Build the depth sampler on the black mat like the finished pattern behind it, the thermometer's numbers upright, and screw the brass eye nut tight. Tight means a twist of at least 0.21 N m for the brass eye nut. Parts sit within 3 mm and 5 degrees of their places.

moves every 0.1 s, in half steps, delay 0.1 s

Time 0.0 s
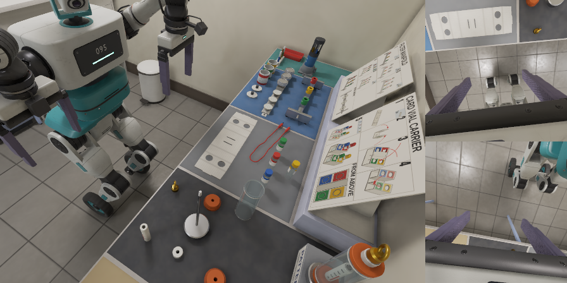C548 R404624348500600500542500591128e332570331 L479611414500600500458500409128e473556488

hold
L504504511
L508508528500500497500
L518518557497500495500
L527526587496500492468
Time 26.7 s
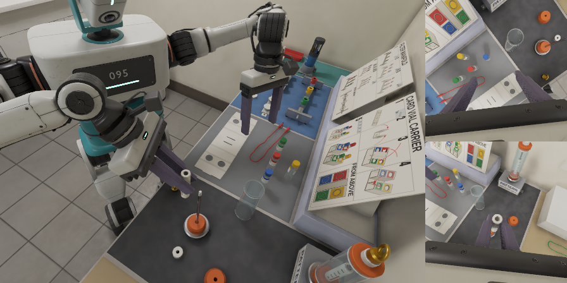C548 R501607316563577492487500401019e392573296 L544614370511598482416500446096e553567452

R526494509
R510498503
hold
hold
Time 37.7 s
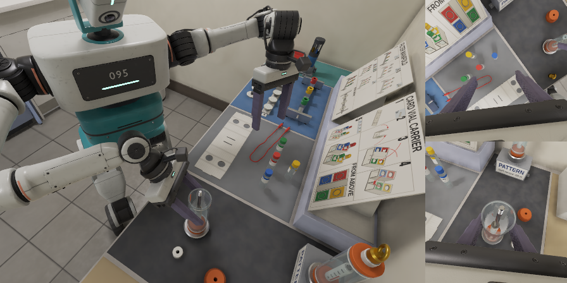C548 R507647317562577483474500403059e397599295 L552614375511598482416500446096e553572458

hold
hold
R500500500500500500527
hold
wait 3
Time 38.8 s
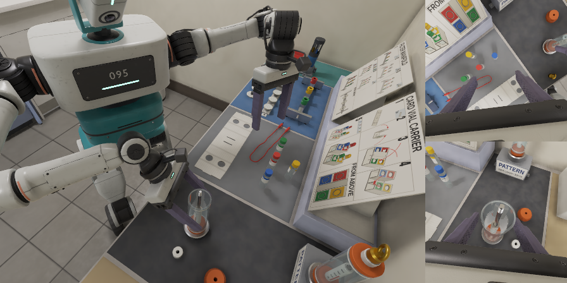C548 R506647317562577483474500403086e396599295 L552614375511598482416500446096e553572458

R424488487
R418498466500496500500
R432512439502494501500
R464524419502492501510
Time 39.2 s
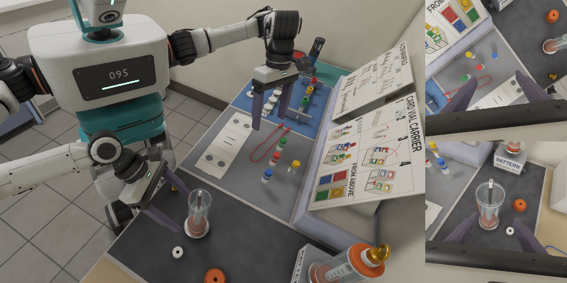C548 R491646314563576484476500403086e381597293 L552614375511598482416500446096e553572458

R508530414500492500500
R543532416500494500500
R566532423500494500500e557506499
R579532433500494500500
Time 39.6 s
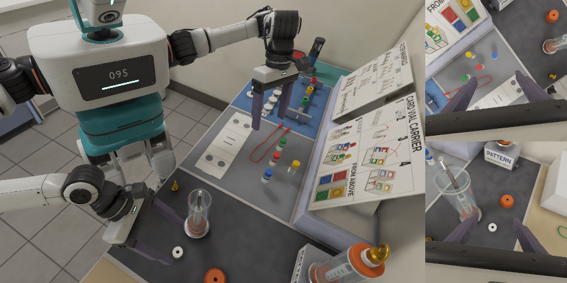C548 R493653293563577489482501402096e377600293 L552614375511598482416500446096e553571458

R584530448498496499500
R585530465498496499500
R585528478
R570524486497498500500
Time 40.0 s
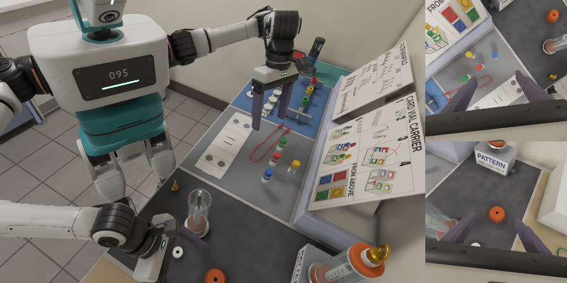C548 R508659283564577492486501401096e391602294 L552614375511598482416500446096e553571458

R549516492
R528508495498500499500
hold
R503500500500500500500
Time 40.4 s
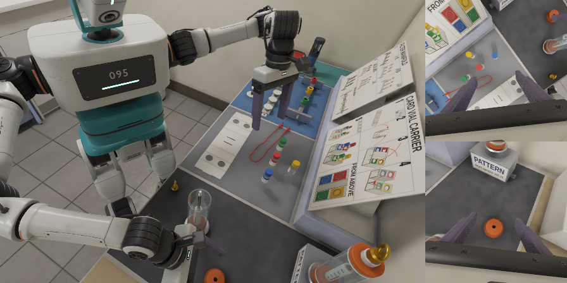C548 R520663281564577492487500401096e403605298 L552614375511598482416500446096e553571458

hold
hold
R499516502500500500485
R499536502
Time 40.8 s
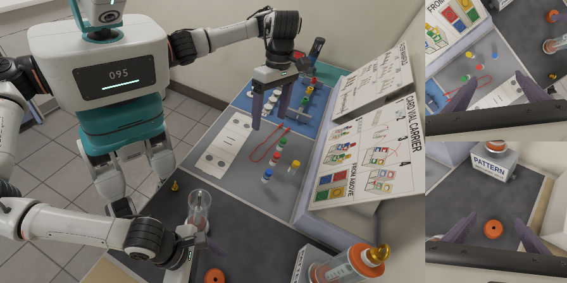C548 R520662281564577492487500401096e403605298 L552614375511598482416500446096e553571458

R499552502
R499556502
R500546500
R500528500
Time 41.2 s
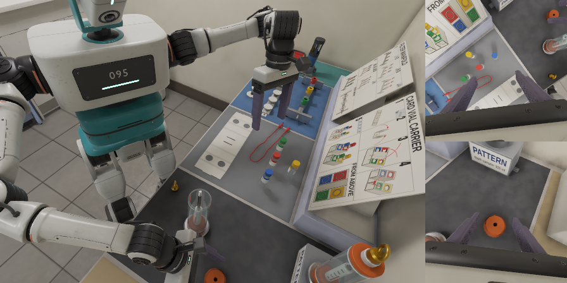C548 R520672281563577492487500401081e404610299 L552614375511598482416500446096e553571458

R500512500
hold
hold
R500500500500500500471
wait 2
